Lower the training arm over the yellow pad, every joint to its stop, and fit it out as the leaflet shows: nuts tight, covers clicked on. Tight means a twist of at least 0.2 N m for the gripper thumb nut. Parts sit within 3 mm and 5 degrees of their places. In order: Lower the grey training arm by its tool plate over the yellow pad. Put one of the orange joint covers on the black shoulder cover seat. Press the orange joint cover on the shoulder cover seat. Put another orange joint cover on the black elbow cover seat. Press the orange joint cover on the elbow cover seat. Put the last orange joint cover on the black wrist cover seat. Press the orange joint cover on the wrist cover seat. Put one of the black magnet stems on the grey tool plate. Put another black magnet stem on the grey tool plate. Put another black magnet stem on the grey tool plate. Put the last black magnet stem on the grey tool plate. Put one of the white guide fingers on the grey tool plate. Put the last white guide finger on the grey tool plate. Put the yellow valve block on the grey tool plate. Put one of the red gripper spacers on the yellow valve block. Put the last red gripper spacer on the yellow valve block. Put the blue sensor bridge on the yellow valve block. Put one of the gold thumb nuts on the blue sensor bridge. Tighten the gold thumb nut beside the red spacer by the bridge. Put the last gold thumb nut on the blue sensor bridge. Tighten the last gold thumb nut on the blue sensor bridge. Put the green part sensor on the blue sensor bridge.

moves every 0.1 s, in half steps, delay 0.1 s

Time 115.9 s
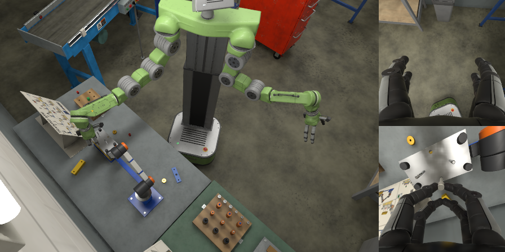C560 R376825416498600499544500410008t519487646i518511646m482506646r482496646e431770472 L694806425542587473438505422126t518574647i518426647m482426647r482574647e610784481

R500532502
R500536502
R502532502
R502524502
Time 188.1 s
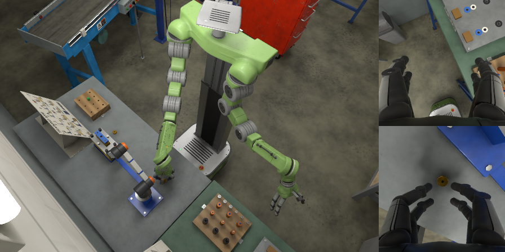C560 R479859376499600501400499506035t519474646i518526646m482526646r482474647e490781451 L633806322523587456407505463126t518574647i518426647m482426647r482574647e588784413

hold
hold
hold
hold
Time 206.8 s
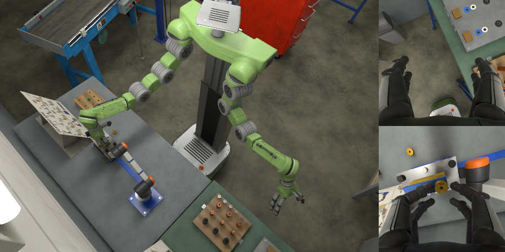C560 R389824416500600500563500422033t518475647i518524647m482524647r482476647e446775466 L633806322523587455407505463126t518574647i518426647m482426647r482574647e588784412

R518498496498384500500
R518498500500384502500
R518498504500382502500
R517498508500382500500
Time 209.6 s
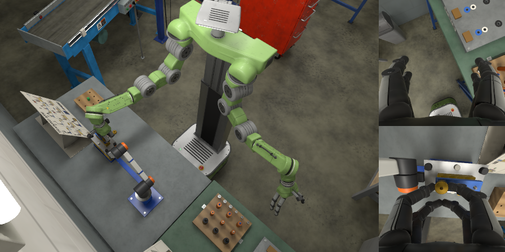C560 R396824422500600500427500569021t518482646i518519646m482506642r482494642e453770473 L633806322523587455407505463126t518574647i518426647m482426647r482574647e588785412

R507498487500612500500
R503498486500612500500
R501498486500610500500
R497498486500610500500
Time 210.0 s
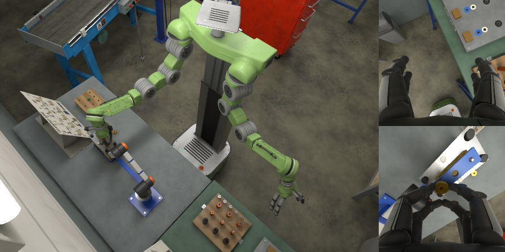C560 R397824418500600500502500600021t518482646i518519646m482506642r482494642e453773471 L633806322523587455407505463126t518574647i518426647m482426647r482574647e588785412

R493498489498610500500
R491498491498610500500
R487498493500610500500
R485498495500612500500
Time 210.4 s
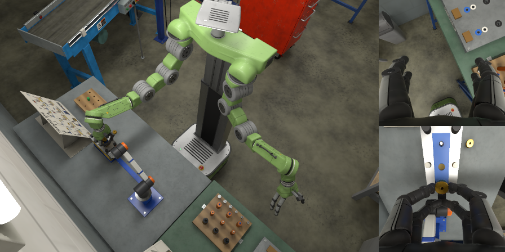C560 R396824415500600500575500566021t518482646i518519646m482506642r482494642e451775468 L633806322523587455407505463126t518574647i518426647m482426647r482574647e588785412

R486498497500612500500
R484498502500610500500
R484498505500610500500
R485498507500610500500
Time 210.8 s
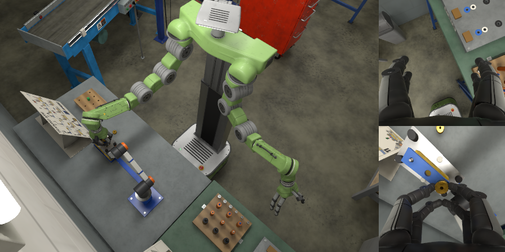C560 R392824414500600500599500489021t518482646i518519646m482506642r482494642e448775466 L633806322523587455407505463126t518574647i518426647m482426647r482574647e588785412

R487498511500610500500
R489498515500612500500
R492498517500610500500
R494498519500610500500
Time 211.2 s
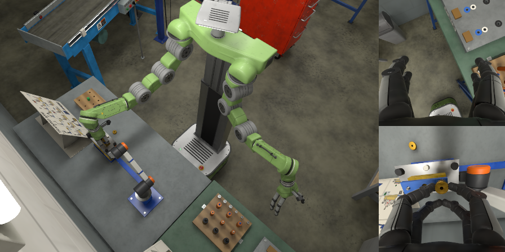C560 R389824416500600500559500419021t518482646i518519646m482506642r482494642e446776466 L633806322523587455407505463126t518574647i518426647m482426647r482574647e588785412

R498498518500610500500
R502498520500610500500
R504498520500610500500
R508498517500612500500
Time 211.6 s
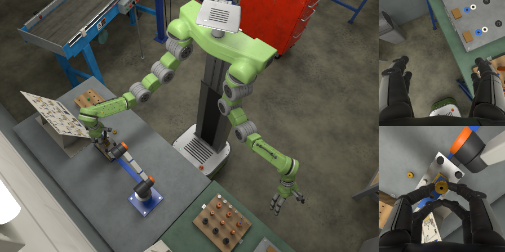C560 R388824419500600500481500402021t518482646i518519646m482506642r482494642e446779468 L633806322523587455407505463126t518574647i518426647m482426647r482574647e588785412

R512498517500612500500
R513498515500610500500
R515498511500610500500
R515498509500602500500
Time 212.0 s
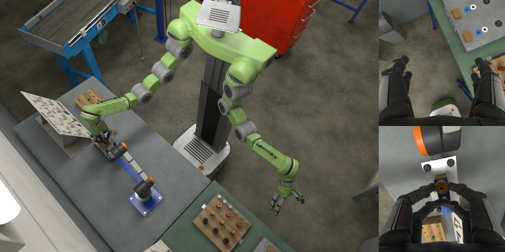C560 R390824422500600500414500449021t518482646i518519646m482506642r482494642e447783470 L633806322523587455407505463126t518574647i518426647m482426647r482574647e588785412

R511498505500564500500
hold
R500498504500504498500t500512496i500483494m500496499r500504499
R500498504t500508498i500489497m500502501r500498501
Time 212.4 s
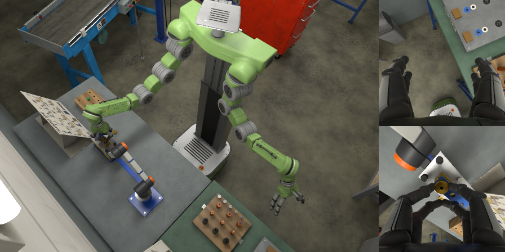C560 R393824423500600500400500495021t518482646i518519646m482506642r482494642e449785471 L633806322523587456407505463126t518574647i518426647m482426647r482574647e588785412

Rt500506498i500491497m500504501r500496501
Rt500505498i500493498m500502501r500498501
R500498504498498500500t500502499i500497499m500499500r500501500
R500498504498496500500t500499500i500500499
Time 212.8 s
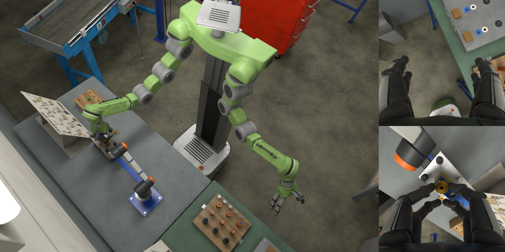C560 R393824423500600500400500495022t518481647i518519646m482509644r482491643e448785471 L633806322523587455407505463126t518574647i518426647m482426647r482574647e588785412

R498498504500490500500i500501500m500499499r500501499
R496498502500476500500t500499500i500501500m500501500r500499500
R492498501500440500500t500498500i500502500m500503500r500497500
R488500497500404502500t500495500i500505500m500508501r500492501
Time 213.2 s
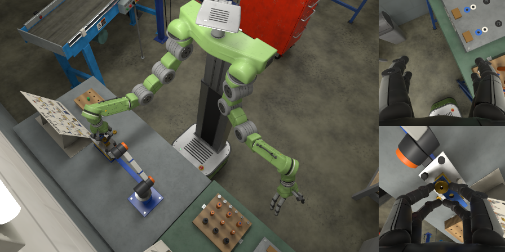C560 R392824423500600500402500480026t518479647i518521646m482508643r482492643e448785471 L633806322523587455407505463126t518574647i518426647m482426647r482574647e588785412

R485500493500386500500m500512502r500488502
R487498491500382500500t500498500i500502500m500512503r500488503
R489496489498382500500m500509502r500491502
R495498486498384500500
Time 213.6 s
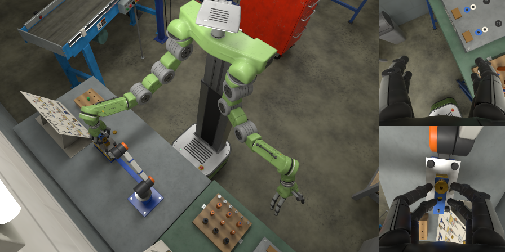C560 R389824421500600500450500414034t518475647i518525647m482520646r482480645e446781469 L633806322523587455407505463126t518574647i518426647m482426647r482574647e588785412

R499498486498384502500m500503501r500497501
R503498486500384502500
R507498487500382500500
R509498487500382500500
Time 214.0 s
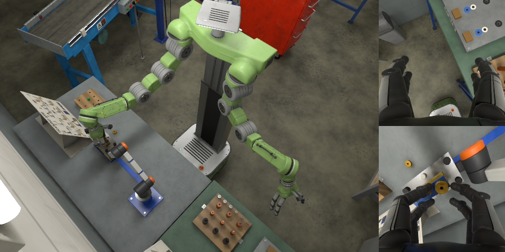C560 R389824417500600500534500406034t518475647i518525647m482524647r482476647e446777467 L633806322523587455407505463126t518574647i518426647m482426647r482574647e588785412

R513500491500384500500
R515498493500384500500
R516498496498382500500
R518500500500384500500
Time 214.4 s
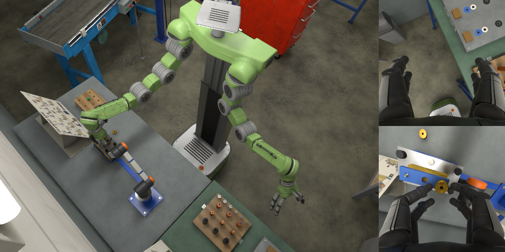C560 R391824414500600500594500467034t518475647i518525647m482524647r482476647e447775466 L633806322523587456407505463126t518574647i518426647m482426647r482574647e588785412

R518498504500384500500
R519498506500382500500
R517500510500382500500
R513500515500382500500
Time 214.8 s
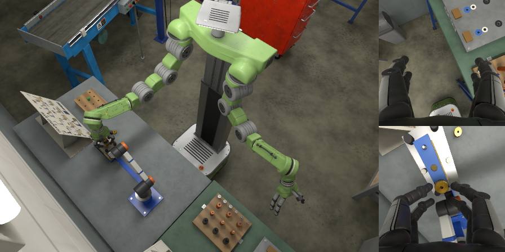C560 R395824415500600500586500551034t518475647i518525647m482524647r482476647e450775467 L633806322523587456407505463126t518574647i518426647m482426647r482574647e588785412

R510498519500384500500
R508498521500384500500
R504498522500382500500
R500500520500382500500
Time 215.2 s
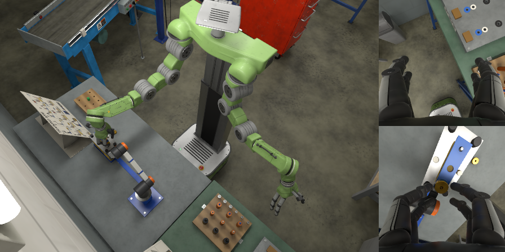C560 R397824418500600500515500599034t518475647i518525647m482524647r482476647e453774470 L633806322523587456407505463126t518574647i518426647m482426647r482574647e588785412

R496500518500384500500
R494500519500386500500
R491498515500396500500
R489498513500412500500
